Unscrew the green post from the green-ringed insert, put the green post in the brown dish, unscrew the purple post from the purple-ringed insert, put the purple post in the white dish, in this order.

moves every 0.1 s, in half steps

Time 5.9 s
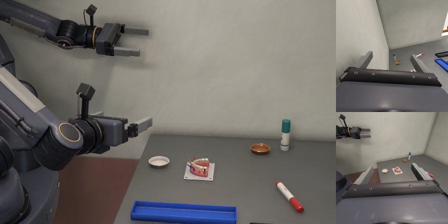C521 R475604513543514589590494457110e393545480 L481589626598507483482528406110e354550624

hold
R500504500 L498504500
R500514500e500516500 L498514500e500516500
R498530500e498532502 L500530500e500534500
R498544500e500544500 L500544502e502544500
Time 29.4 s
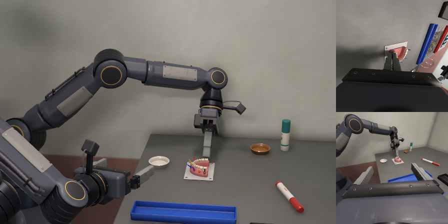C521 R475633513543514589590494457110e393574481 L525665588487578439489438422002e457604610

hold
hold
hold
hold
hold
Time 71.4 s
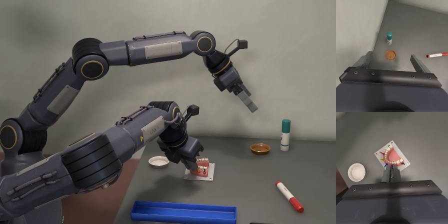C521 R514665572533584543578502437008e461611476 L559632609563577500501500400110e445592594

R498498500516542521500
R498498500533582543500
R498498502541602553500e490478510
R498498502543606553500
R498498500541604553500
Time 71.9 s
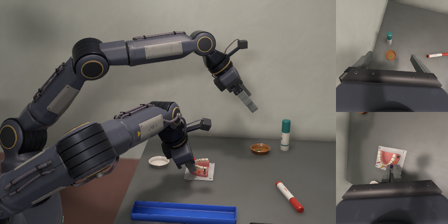C521 R514665572533584543507544410008e458606478 L559632609563577500501500400110e445592594

R498498500541604553500
R498498500541604553500
R498498500542606555500e487478516
R498498500542606555500
R498498500542606555500
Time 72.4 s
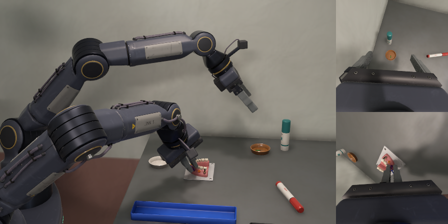C521 R514665572533584543419549468008e454599482 L559632609563577500501500400110e445593594

R498498502541602553500
R498498502541604553500
R498498500541606555500
R498498500541604553500e488482520
R498500500541602553500
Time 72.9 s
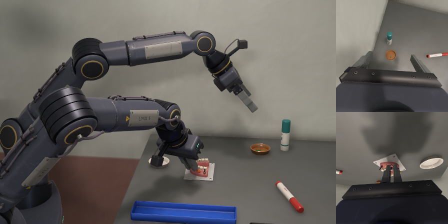C521 R514665572533584543421500561008e449592487 L559632609563577500501500400110e445592594

R498500500541604553500
R498498500541604553500
R498498502541604553500
R498498500543604553500
R498498500543604553500
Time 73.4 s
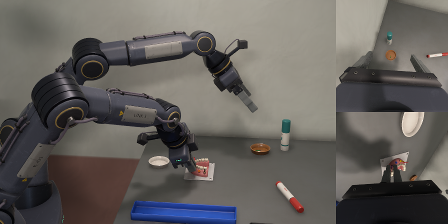C521 R514665572533584543511451586008e444586494 L559632609563577500501500400110e445592594

R498498500541604553500
R498498500541604555500
R498498500542606555500
R498498500541604553500e490490522
R498498502541604553500
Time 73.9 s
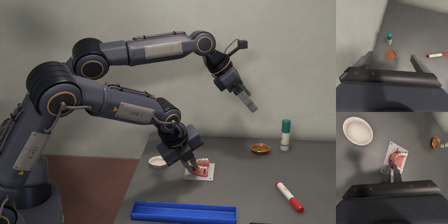C521 R514665572533584543589457516008e440583501 L559632609563577500501500400110e445592594

R498498500541606553500
R498500500543606553500
R498498500539600550500
R500500500535584543500
R500498500526564533492
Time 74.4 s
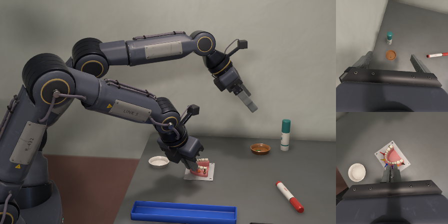C521 R514665572533584544574506433008e436580508 L559632609563577500501500400110e445592594

R498500500515538519500
R498498500507518507500
R498498500
R498498500500500500500
hold
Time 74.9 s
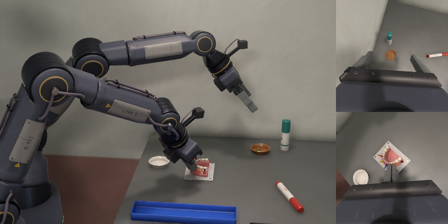C521 R514665572533584543565513425002e435580509 L559632609563577500501500400110e445592594

hold
hold
hold
R498498502485464481500
R498498502470428464500
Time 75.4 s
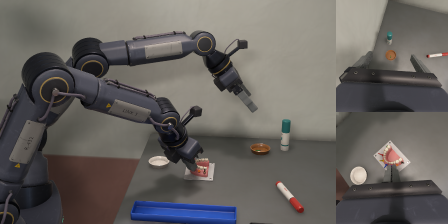C521 R514665572533584543577502436002e436580509 L559632609563577500501500400110e445592594

R498498502464408454500
R498498502464404452500
R498498502463402450500
R496498501463402450500
R496498501463402450500
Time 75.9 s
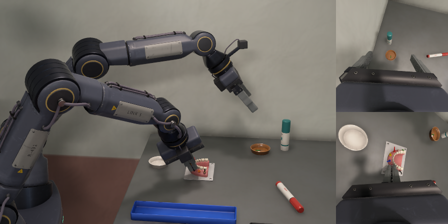C521 R515665572533584543587455521002e439582503 L559632609563577500501500400110e445592594

R496498501461400450500
R496498501462404452500
R496498501462402452500
R496498501462402452500
R496498501461402450500
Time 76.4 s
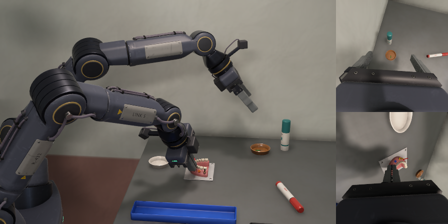C521 R515665572533584543512451586002e443585496 L559632609563577500501500400110e445592594

R496498501460404452500e522520472
R496498501462404452500
R496498499460400452500
R496500499461400450500
R496500499462404452500
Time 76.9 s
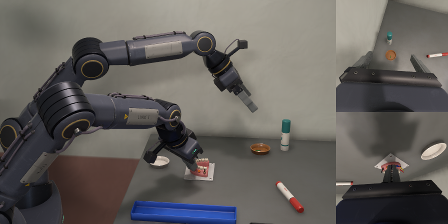C521 R515664572533584543426495567002e448590489 L559632609563577500501500400110e445592594

R496500499462404452500
R496500499461402450500
R496500499461402450500
R496500499460402452500
R496500499459400449500
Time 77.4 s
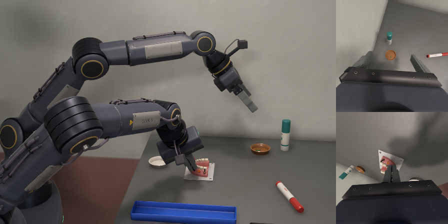C521 R514665572533584543409540492002e452595484 L559632609563577500501500400110e445592594

R496498499461402450500e522532480
R496498499461402450500
R496498499460402452500
R496498499461400450500
R498498500461402450500
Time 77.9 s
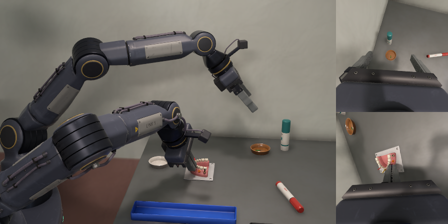C521 R514665572533584543486550414002e456602480 L559632609563577500501500400110e445592594

R498498500461402450500
R496498499462404452500
R496498499462402452500e519534485
R498498500462404452500
R498498500465414457500
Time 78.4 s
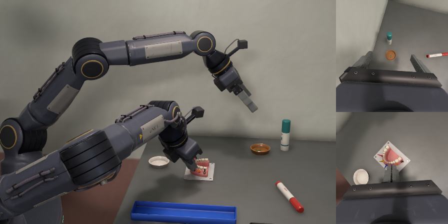C521 R514664572533584543571508430002e460609476 L559632609563577500501500400110e445592594

R496498499479446472500
R496498499492478488500
R498498502
hold
hold
R496496497
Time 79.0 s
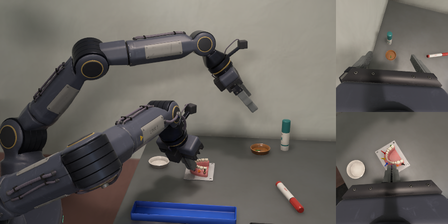C521 R514664572533584543582497443002e461610476 L559632609563577500501500400110e445592594

R495490495
R493484493
R489478492
R478472496500504500500
R467468504500508498500
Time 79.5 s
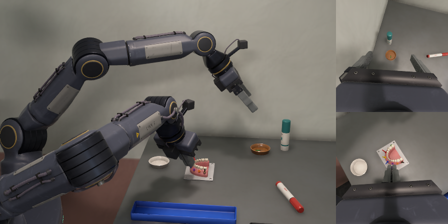C521 R512660570533584543581497442002e458608474 L559632609563577500501500400110e445592594

R452472526502512498500e483472513
R438482547504512499500
R428498566504514499500
R429508572504516499500
R441518564504518499500
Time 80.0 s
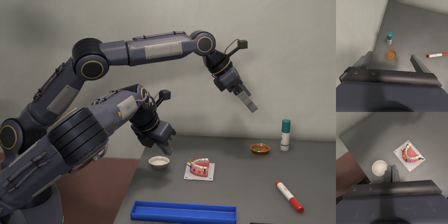C521 R497657582540582541574498432002e455599483 L559632609563577500501500400110e445593594

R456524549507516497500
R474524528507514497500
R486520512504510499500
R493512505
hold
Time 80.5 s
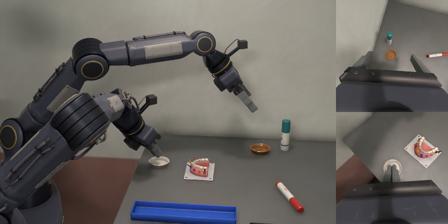C521 R490663589545580540566500425002e454596491 L559632609563577500501500400110e445593594

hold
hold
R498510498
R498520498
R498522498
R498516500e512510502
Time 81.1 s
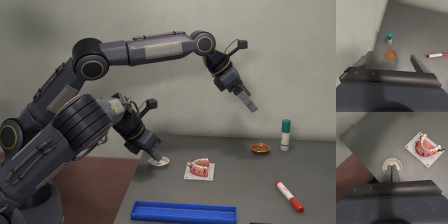C521 R490666589545580540566500425002e455597491 L559632609563577500501500400110e445593594

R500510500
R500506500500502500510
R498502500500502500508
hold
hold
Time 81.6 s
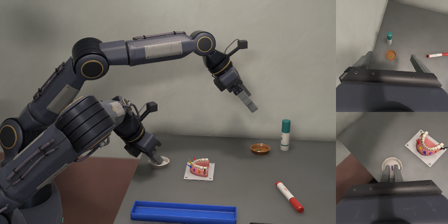C521 R490668589545580539566500424012e457598492 L559632609563577500501500400110e445592594

hold
hold
hold
hold
R498482500
R497462495500500500540
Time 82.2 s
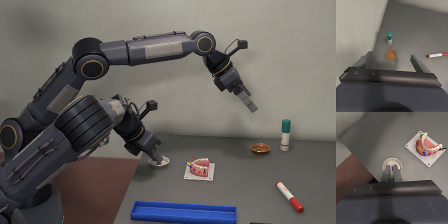C521 R490667589545580539566500424010e456597492 L559632609563577500501500400110e445592594

R493436482500500500540
R490420468500500500540
R484422444500500500540e448476441
R479438429500500500540e440478432
R478462435500500500540e444482441
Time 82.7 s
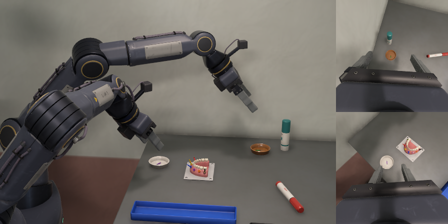C521 R487648577545580540565500424061e445591480 L559632609563577500501500400110e445592594

R483476450500500500540
R491490472500500500540
R496496489498500500527
hold
hold
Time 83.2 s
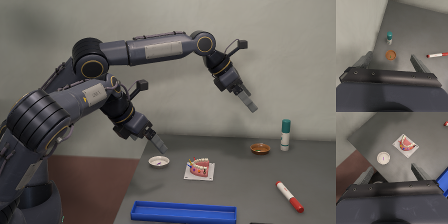C521 R486646572546580539566500424110e438589474 L559632609563577500501500400110e445592594

hold
hold
hold
hold
hold
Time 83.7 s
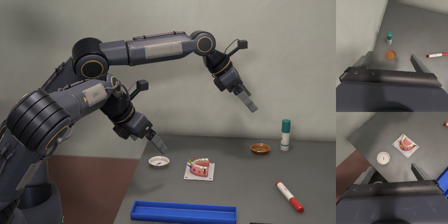C521 R486647572546580539565500424110e438589474 L559632609563577500501500400110e445592594

hold
hold
hold
hold
hold
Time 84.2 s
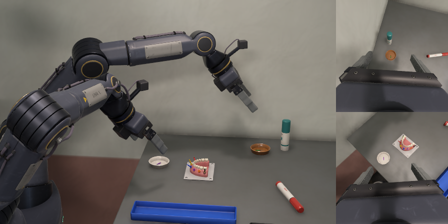C521 R486647572546580539565500424110e438589474 L559632609563577500501500400110e445592594

done
